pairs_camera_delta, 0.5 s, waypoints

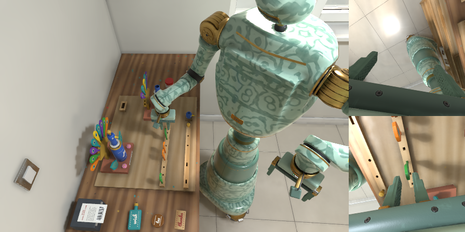R -47 56 1179, 6 60 80, -100 -3 9, 23. L 358 216 740, 5 60 80, -70 -55 45, 110. Base. Camera 1126, -5 -60 -80

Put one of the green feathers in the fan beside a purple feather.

R: position x=+3 y=+44 z=+58 rotation rx=-0.2 ry=-0.6 rz=-0.1 | L: position x=+0 y=+0 z=+0 | base forward=+0 left=+0 turn_left=+0.0
